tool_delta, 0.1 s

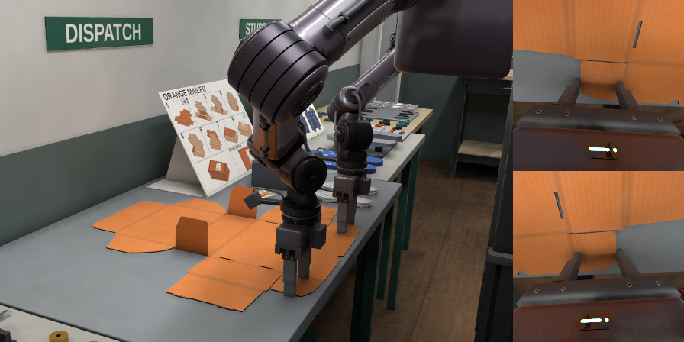R 223 462 1249, -2 100 -5, 41 5 91, 61. L 91 462 948, 2 100 5, 40 -5 91, 61. Base. Camera 477, 1 27 96, 100 -4 0

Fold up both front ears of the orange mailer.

R500494500502500500499 L501506500498500500499 B500500500
